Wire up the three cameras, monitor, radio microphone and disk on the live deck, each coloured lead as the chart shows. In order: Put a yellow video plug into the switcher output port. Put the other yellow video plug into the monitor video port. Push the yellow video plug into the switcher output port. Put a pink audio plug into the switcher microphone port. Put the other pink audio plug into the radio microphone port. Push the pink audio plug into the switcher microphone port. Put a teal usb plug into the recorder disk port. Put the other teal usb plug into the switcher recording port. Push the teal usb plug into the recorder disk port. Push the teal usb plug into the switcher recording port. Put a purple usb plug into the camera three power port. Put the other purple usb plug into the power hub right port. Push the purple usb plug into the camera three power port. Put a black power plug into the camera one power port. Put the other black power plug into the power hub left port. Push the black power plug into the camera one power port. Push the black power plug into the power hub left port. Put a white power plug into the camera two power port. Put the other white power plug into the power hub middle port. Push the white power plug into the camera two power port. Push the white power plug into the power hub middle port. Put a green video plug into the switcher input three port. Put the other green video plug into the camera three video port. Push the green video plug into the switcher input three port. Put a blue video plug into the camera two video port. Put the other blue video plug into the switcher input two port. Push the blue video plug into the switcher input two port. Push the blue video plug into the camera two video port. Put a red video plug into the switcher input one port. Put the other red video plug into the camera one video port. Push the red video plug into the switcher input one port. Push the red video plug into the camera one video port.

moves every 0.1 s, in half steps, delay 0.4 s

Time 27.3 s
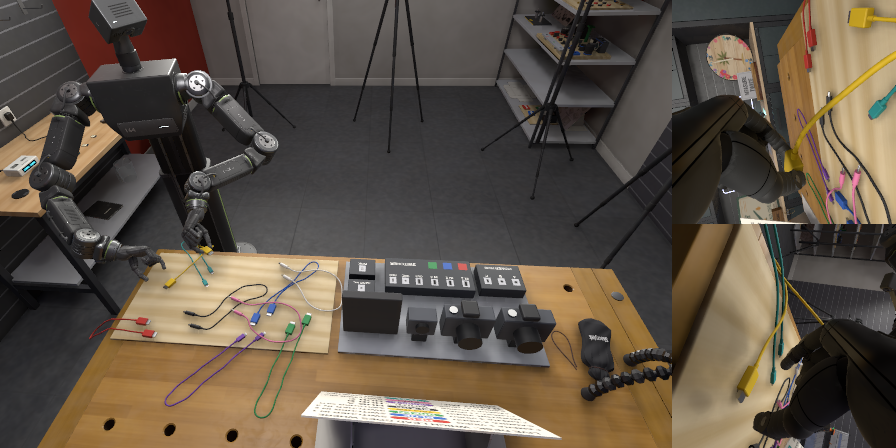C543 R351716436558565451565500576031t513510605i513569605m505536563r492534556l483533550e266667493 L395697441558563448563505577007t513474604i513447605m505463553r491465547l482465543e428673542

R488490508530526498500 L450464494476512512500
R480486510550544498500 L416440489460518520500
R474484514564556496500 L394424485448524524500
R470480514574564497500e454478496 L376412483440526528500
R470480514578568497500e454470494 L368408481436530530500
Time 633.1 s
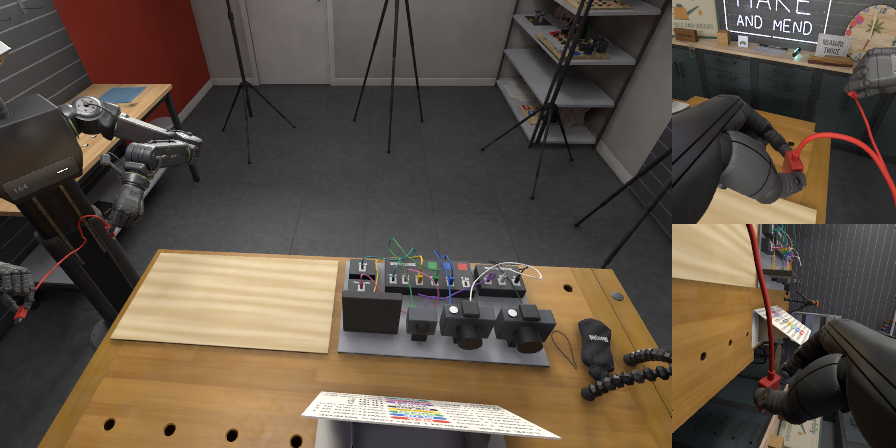C543 R328657363532566432593491535006t523526604i513551605m505538552r492536547l482536543e219624373 L352654419440569459450508586008t513475604i513447605m505462553r491464547l482465543e366660525

hold
hold
hold
hold
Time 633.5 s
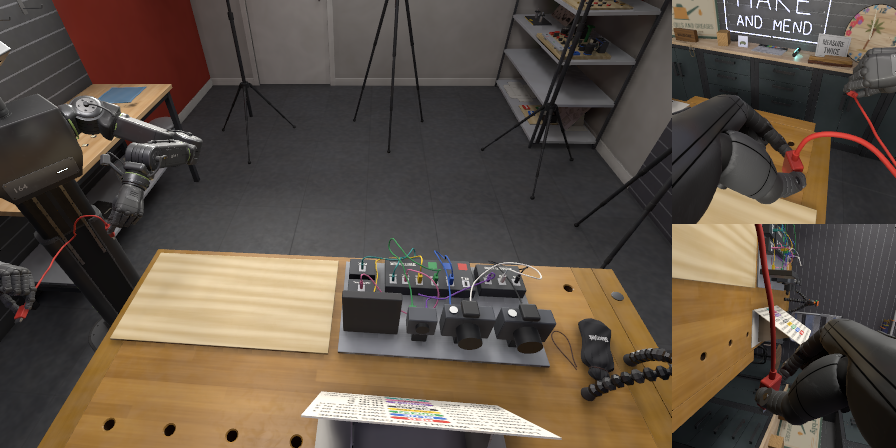C543 R328657363532566432593491535006t520527604i513553605m505538552r492536547l482536543e219624373 L352654419440569459450508586008t513475604i513447605m505462553r491464547l482465543e366660525

Rt497518494i504481493
hold
hold
hold
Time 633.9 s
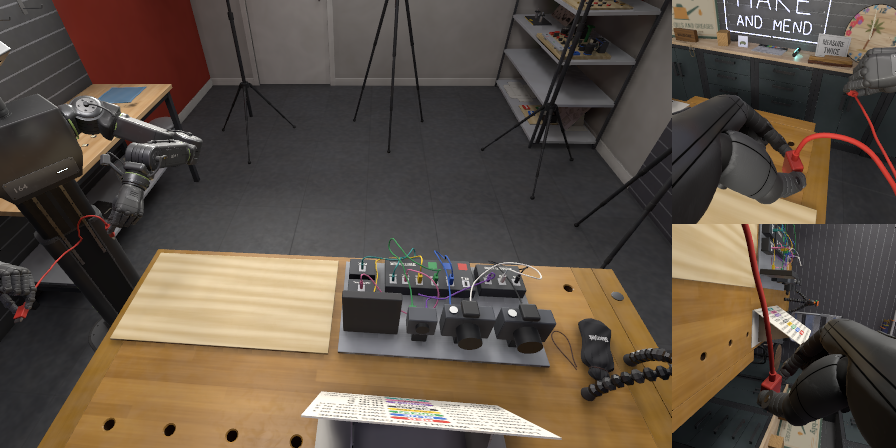C543 R328657363532566432593491535006t518526604i513552605m505538552r492536547l482536543e219624373 L352654419440569459450508586008t513475604i513447605m505462553r491464547l482465543e366660525

Ri498480491
hold
Rt505519493i501481492
hold
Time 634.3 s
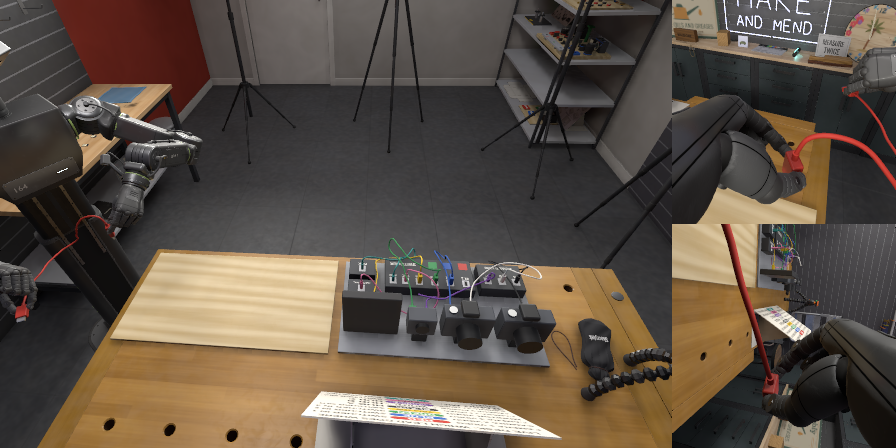C543 R328657363532566432593491535007t512526604i518552606m505538552r492536547l482536543e219624373 L352654419440569459450508586008t513475604i513447605m505462553r491464547l482465543e366660525

hold
hold
hold
hold
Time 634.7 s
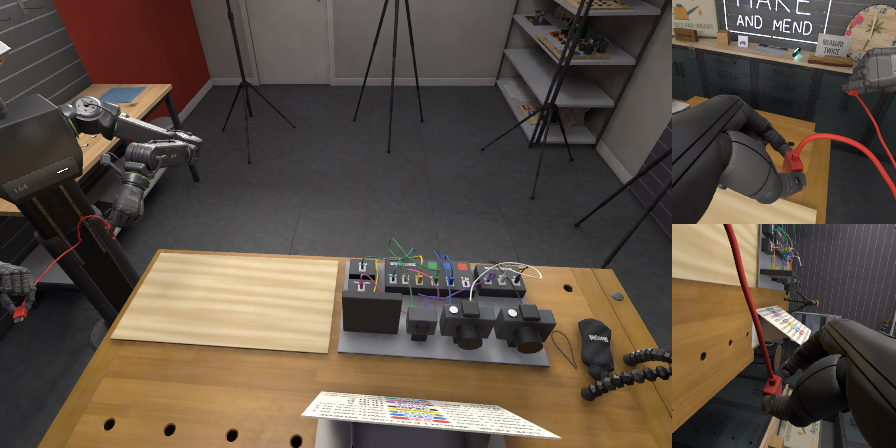C543 R328657363532566432593491535007t514525605i513552605m505538552r492536547l482536543e219624373 L352654419440569459450508586008t513475604i513447605m505462553r491464547l482465543e366660525

Rt500519493 Lt502491497i501506498
hold
hold
hold
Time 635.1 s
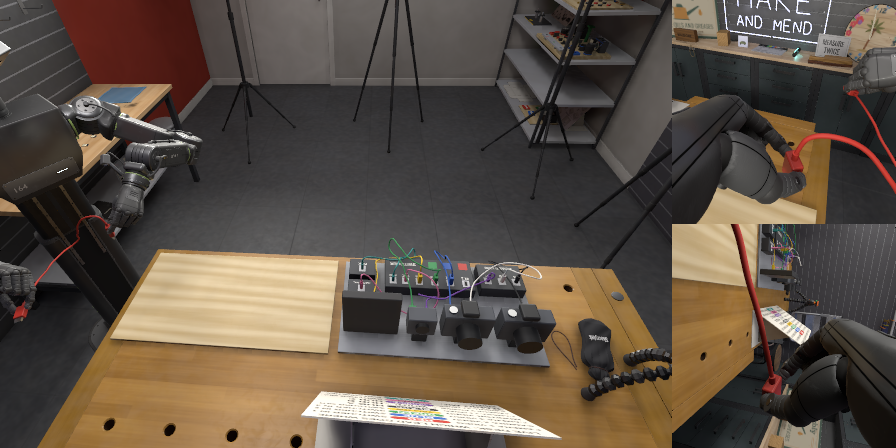C543 R328657363532566432593491535007t515525604i513552605m505538552r492536547l482536543e219624373 L352654419440569459450508586008t513475604i513447605m505462553r491464547l482465543e366660525

Lt501493498i501508498
hold
hold
hold
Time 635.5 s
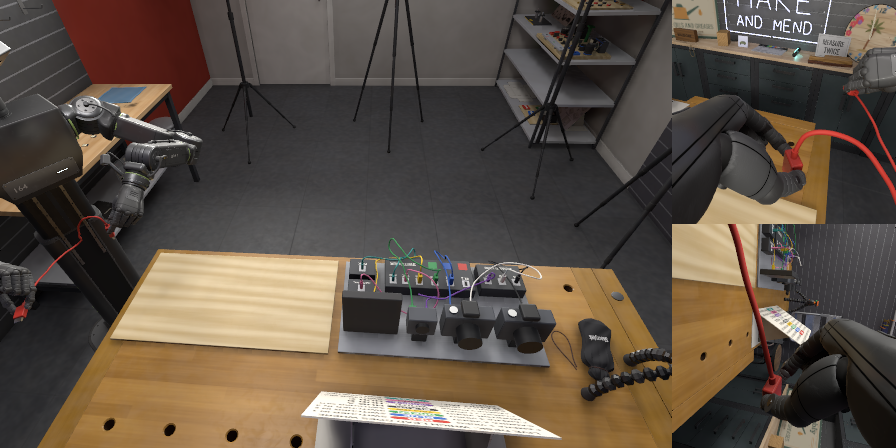C543 R328657363532566432593491535007t514525604i513552605m505538552r492536547l482536543e219624373 L352654419440569459450508586008t513474604i513446605m505462553r491464547l482465543e366660525

hold
hold
B500503499
B499511497
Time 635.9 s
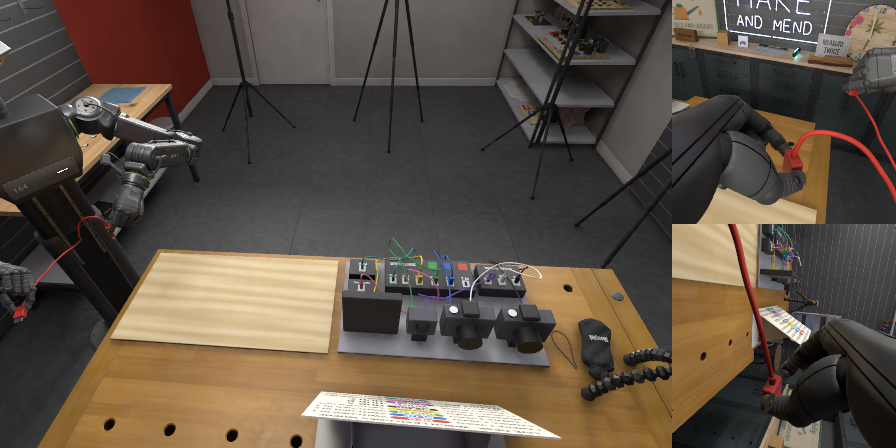C543 R328657363532566432593491535007t514525604i513552605m505538552r492536547l482536543e219624373 L352654419440569459450508586008t513474604i513446605m505462553r491464547l482465543e366660525

B498522495
Rt499519493 B498533492
B497542490
B496551488
B496558486
B496563484
